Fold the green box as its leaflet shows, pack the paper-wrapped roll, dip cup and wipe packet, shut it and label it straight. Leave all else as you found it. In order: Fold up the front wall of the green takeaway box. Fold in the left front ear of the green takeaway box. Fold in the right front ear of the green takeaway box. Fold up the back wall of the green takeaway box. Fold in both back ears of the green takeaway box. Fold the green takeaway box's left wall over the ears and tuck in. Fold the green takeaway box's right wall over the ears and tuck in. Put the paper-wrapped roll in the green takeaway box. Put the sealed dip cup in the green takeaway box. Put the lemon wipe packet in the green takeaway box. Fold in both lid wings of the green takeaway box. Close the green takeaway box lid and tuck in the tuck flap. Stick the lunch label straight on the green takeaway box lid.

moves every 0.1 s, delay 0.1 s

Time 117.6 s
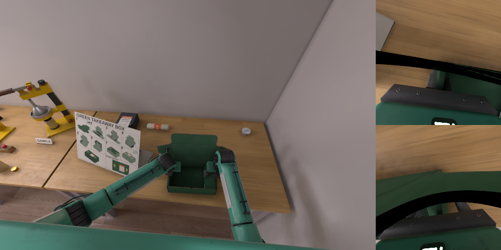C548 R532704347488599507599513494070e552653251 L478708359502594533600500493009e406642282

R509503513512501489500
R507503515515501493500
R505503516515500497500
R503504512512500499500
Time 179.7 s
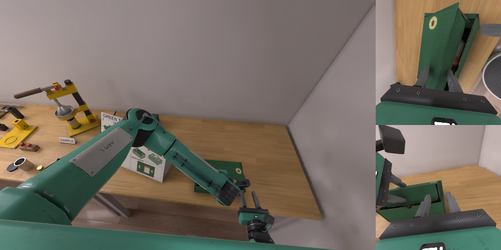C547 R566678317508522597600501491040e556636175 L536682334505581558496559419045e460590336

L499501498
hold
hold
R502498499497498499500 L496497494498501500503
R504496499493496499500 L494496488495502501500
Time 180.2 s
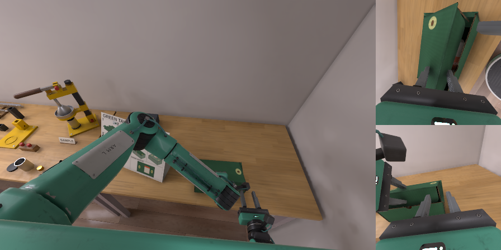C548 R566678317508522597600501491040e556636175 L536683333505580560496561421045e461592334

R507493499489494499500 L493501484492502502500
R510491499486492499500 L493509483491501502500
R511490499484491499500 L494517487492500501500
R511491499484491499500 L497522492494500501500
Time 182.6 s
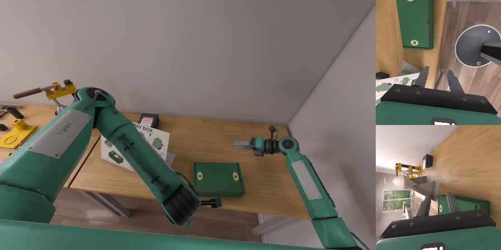C548 R558657367420547538556581517040e611641253 L499652297505596526483527405048e430574342

R500499499
hold
hold
hold
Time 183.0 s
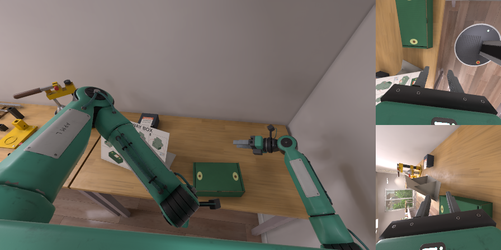C548 R558657368420546537555582517040e610641254 L498651296504596526483526405048e429574342

hold
L499500499
hold
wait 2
B503500501
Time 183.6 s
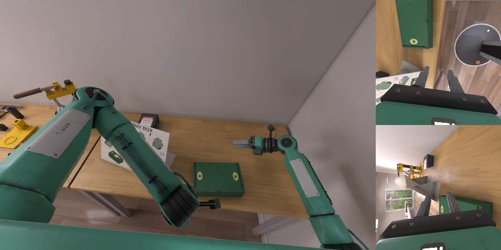C548 R558657368420546538555582517040e610641254 L498652296504596526483526405048e429574342

B511502503
B522504506
L498501503499500500500 B533507509
B542508512
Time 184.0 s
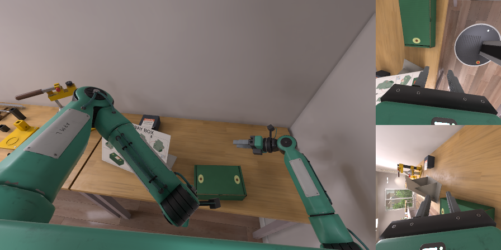C547 R558657369420546538555582517040e609641255 L498651297504596526483527405048e429574343

B549510514
B551510514
B550510514
B546509514
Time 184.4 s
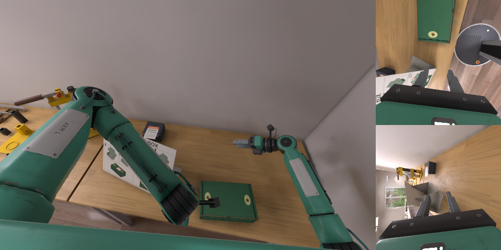C548 R558658368420546537555582517040e610641250 L498652296504597525483525405048e430574338

B539508512
B530506509
B520504505
hold
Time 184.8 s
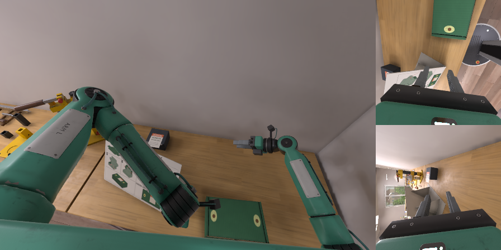C548 R558658367420546537555582517040e610641251 L498652295504597525483525405048e430574339

hold
hold
hold
hold
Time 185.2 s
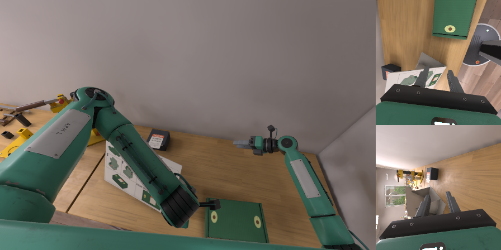C547 R558657368420546538555582517040e610641254 L498651296504597526483526405048e429575343

hold
hold
hold
hold
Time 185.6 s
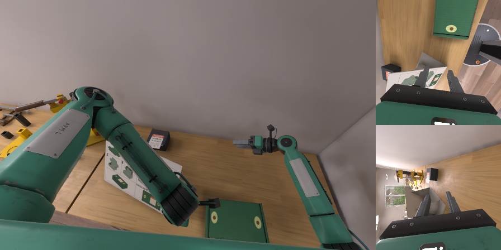C548 R558658368420546537555582517040e610641254 L498652296504597525483526405048e429574341

hold
L499500499
R499504500e499505503 L499504500e498504500
R498512500e499513503 L499512500e498511500
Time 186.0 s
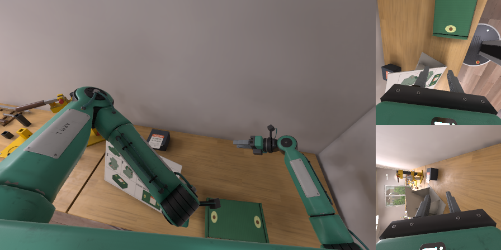C548 R558657368420546538555582517040e610641254 L498652296504597525483526405048e429574342

R499519499e499519502 L499520499e498519500
R499523499e498521502 L499524499e498523499
R499524499e498521502 L499524499e498522499
R499521498e499521502 L499521498e498520500
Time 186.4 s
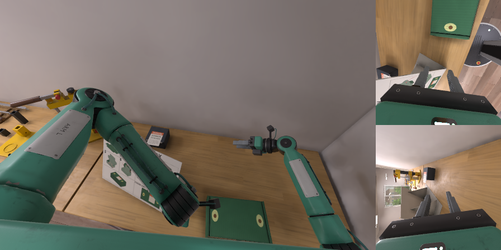C548 R558659368420546538555582517040e609640254 L498653296504597525483526405048e429574342

R499519499e500520502 L499519498e498520500
R499517499e500520503 L499518499e498518500
R499513499e501519503 L499513499e498515501
L499505499
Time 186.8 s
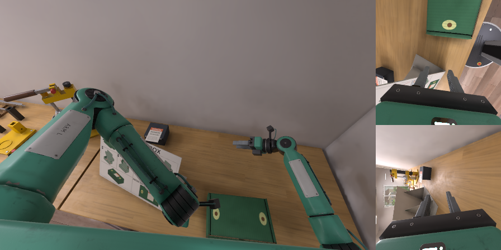C548 R558659368420546538555582517040e609640254 L498653296504597525483526405048e429574342

hold
hold
hold
hold
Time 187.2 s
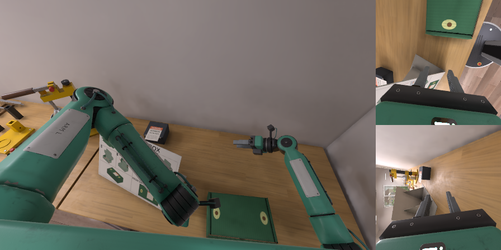C548 R558657368420546538555582517040e610641254 L498652296504597525483526405048e429574342

R493500500499500501500 L499500499
R485501501498499503500
R474503503497498506500
R463504504495497509500
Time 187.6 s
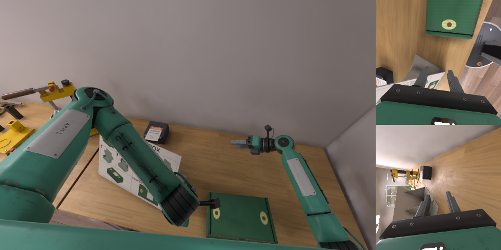C548 R554658369418544536552584516040e608642255 L498652296504597525483526405048e429574342

R453505505494497511500
R448505507494497512500
R446506507493496513500
R445506507493496513500
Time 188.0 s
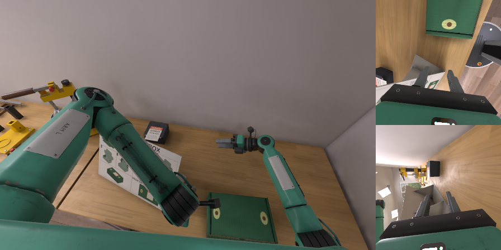C548 R533660371409532528536593510040e597645262 L498652296504597525483526405048e429574342

R445506507493497513500
R446505507493497513500
R446507507494497511500
R448507508496498508500
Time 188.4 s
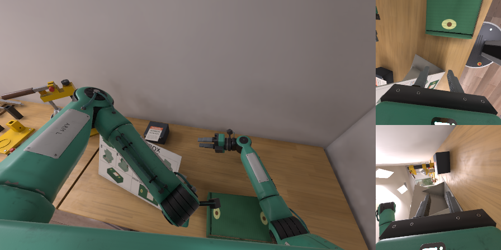C548 R510663375403516520517599501040e580647271 L498652296504597525483526405048e429574342

R447508508498499505500
R448509508499500502500
R447510508
R449509508
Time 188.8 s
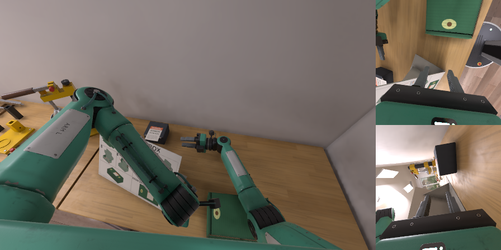C548 R487667379402510517510599498040e564645278 L498652296504597525483526405048e429574342

R454509507
R462508506
R473504504
R484502502
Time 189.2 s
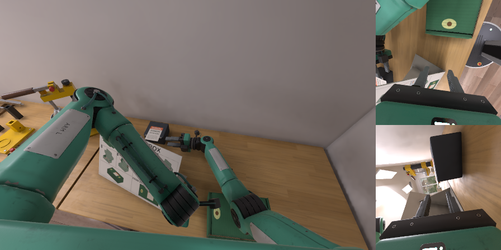C548 R468671382402510517510599498040e551640286 L498652296504597525483526405048e430575341

R493500500500500500500
hold
hold
hold
hold
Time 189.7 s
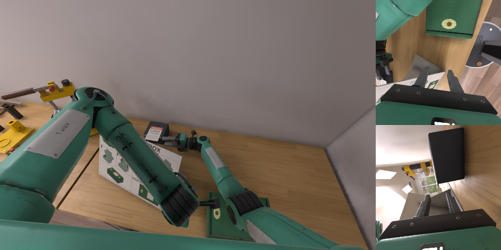C548 R465671383402510517510599498040e547638288 L498652296504597525483526405048e430575342

R501499499
R502500500
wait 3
R496498500
R491497501
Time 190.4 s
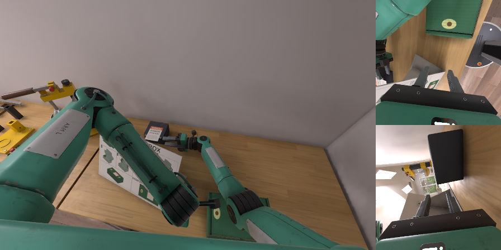C548 R465672383402510517510599498040e547638288 L498652296504597525483526405048e430575342

R485497503
R482498504
R482498503e492488514
R485498502e496489514
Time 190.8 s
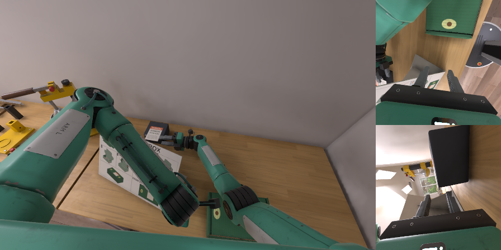C548 R459671384402510517510599498040e543635291 L498652296504597525483526405048e430575342

R491499501e498491511
R494498500e497492509
R497499499e498495506
Re499497504
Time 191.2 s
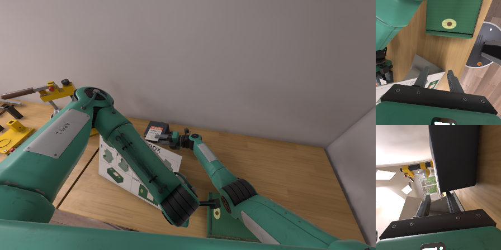C548 R454671385402510517510599498040e542632295 L498652296504597525483526405048e430574341

hold
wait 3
R501498498
hold
hold
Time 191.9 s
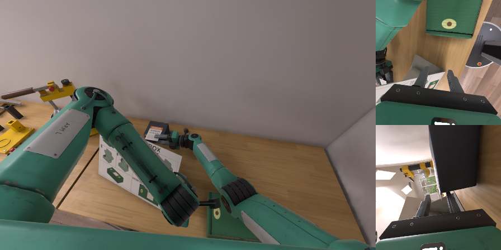C548 R454671385402511517510599498040e542632295 L498652296504597525483526405048e430574342

R501499498500500500460
hold
hold
hold
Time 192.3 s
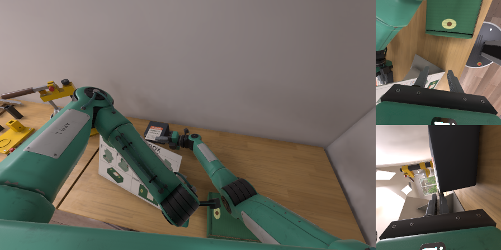C548 R454671385402511517511599498001e542632295 L498652296504597525483526405048e430574342

hold
hold
hold
hold
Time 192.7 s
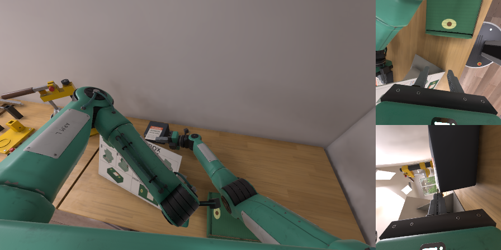C548 R454671385402511517510599498000e542632295 L498652296504597525483526405048e430574342

hold
R500497498
R500494498
R500490498
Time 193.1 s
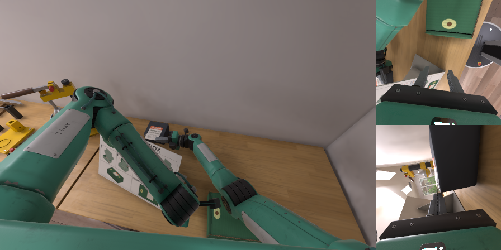C548 R454670385402511517510599498000e543632295 L498652296504597525483526405048e430574342

R500485498
R504480498
R508476497
R516476496
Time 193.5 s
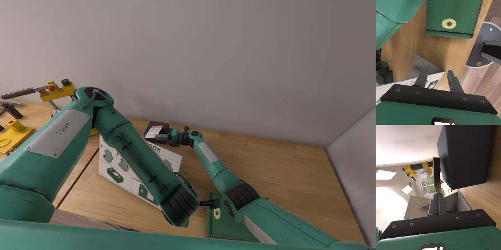C548 R455663385402511517511599498000e545634293 L498651296504597525483526405048e430574342

R521479494
R521485495
R514491496
R507495497
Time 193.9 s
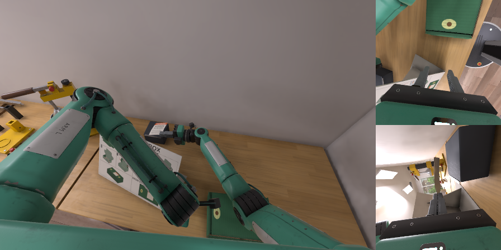C548 R462656384402511518511599498000e553639289 L498652296504597525483526405048e429574342

hold
hold
hold
hold
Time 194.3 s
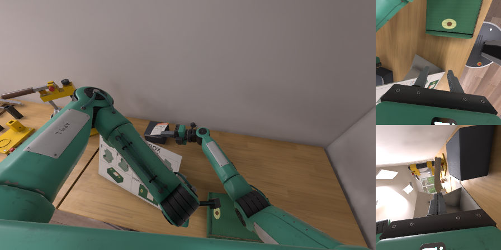C548 R463656383402510517510599498000e554639288 L498652296504597525483526405048e430574342

hold
R501499500
hold
hold
R500499499
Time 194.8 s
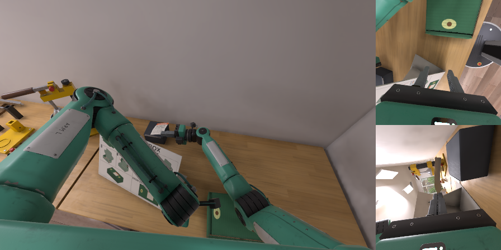C548 R463656384402510517510599498000e554639288 L498652296504597525483526405048e430574342

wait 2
R506498497 L500499499500500500472
R513498495
R523498491500499500500
R532497488
